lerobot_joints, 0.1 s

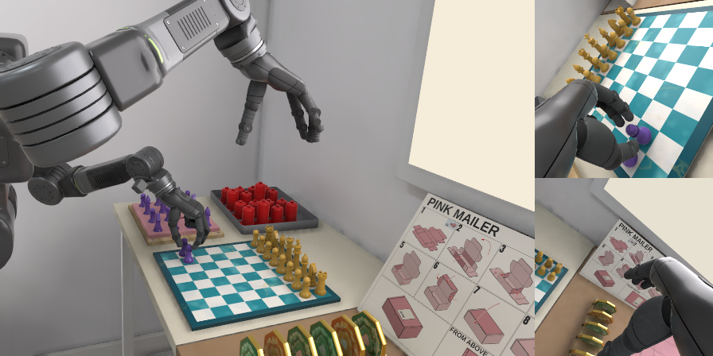R joints 110 76 -84 116 -100 80 -139, 433 -344 412, 5 0 -100, 100 0 5, 96, tips 15 -12 123, 21 106 124, 4 106 125, -13 107 122, -28 104 102. L joints 15 16 -39 113 12 -74 17, 401 29 60, 4 -3 -100, -87 49 -5, 24, tips 15 -27 124, 24 -66 126, 7 -67 126, -10 -40 61, -22 -40 54. Torso joints 374. Base. Camera 88 -1032 565, 42 86 -28, 91 -42 7
{"right_j1.pos": 110.3, "right_j2.pos": 76.2, "right_j3.pos": -84.0, "right_j4.pos": 116.4, "right_j5.pos": -100.1, "right_j6.pos": 80.3, "right_j7.pos": -139.3, "right_grip.pos": 100, "right_thumb_x.pos": 15.0, "right_thumb_y.pos": -12.0, "right_thumb_z.pos": 123.1, "right_index_x.pos": 21.1, "right_index_y.pos": 105.6, "right_index_z.pos": 124.2, "right_middle_x.pos": 4.0, "right_middle_y.pos": 106.3, "right_middle_z.pos": 125.3, "right_ring_x.pos": -12.5, "right_ring_y.pos": 106.7, "right_ring_z.pos": 121.6, "right_little_x.pos": -28.1, "right_little_y.pos": 104.4, "right_little_z.pos": 102.2, "left_j1.pos": 14.8, "left_j2.pos": 16.2, "left_j3.pos": -39.4, "left_j4.pos": 112.7, "left_j5.pos": 12.3, "left_j6.pos": -74.1, "left_j7.pos": 16.7, "left_grip.pos": 25, "left_thumb_x.pos": 15.1, "left_thumb_y.pos": -27.2, "left_thumb_z.pos": 124.3, "left_index_x.pos": 24.2, "left_index_y.pos": -66.4, "left_index_z.pos": 125.5, "left_middle_x.pos": 6.8, "left_middle_y.pos": -66.7, "left_middle_z.pos": 125.5, "left_ring_x.pos": -9.8, "left_ring_y.pos": -39.8, "left_ring_z.pos": 60.5, "left_little_x.pos": -21.6, "left_little_y.pos": -39.5, "left_little_z.pos": 54.2, "t1.pos": 374.4, "forward.pos": 0.0, "left.pos": 0.0, "turn_left.pos": 0.0}

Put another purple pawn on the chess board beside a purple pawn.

{"right_j1.pos": 110.3, "right_j2.pos": 76.2, "right_j3.pos": -84.0, "right_j4.pos": 116.4, "right_j5.pos": -100.1, "right_j6.pos": 80.4, "right_j7.pos": -139.2, "right_grip.pos": 100, "right_thumb_x.pos": 14.9, "right_thumb_y.pos": -12.0, "right_thumb_z.pos": 123.1, "right_index_x.pos": 21.1, "right_index_y.pos": 105.6, "right_index_z.pos": 124.3, "right_middle_x.pos": 3.9, "right_middle_y.pos": 106.3, "right_middle_z.pos": 125.3, "right_ring_x.pos": -12.6, "right_ring_y.pos": 106.7, "right_ring_z.pos": 121.6, "right_little_x.pos": -28.2, "right_little_y.pos": 104.3, "right_little_z.pos": 102.2, "left_j1.pos": 16.5, "left_j2.pos": 19.6, "left_j3.pos": -35.7, "left_j4.pos": 118.4, "left_j5.pos": 17.6, "left_j6.pos": -79.4, "left_j7.pos": 15.7, "left_grip.pos": 26, "left_thumb_x.pos": 15.2, "left_thumb_y.pos": -27.0, "left_thumb_z.pos": 124.3, "left_index_x.pos": 24.2, "left_index_y.pos": -67.2, "left_index_z.pos": 125.6, "left_middle_x.pos": 6.8, "left_middle_y.pos": -67.3, "left_middle_z.pos": 125.5, "left_ring_x.pos": -9.9, "left_ring_y.pos": -40.1, "left_ring_z.pos": 62.2, "left_little_x.pos": -21.1, "left_little_y.pos": -39.5, "left_little_z.pos": 55.8, "t1.pos": 374.4, "forward.pos": 0.0, "left.pos": 0.0, "turn_left.pos": 0.0}
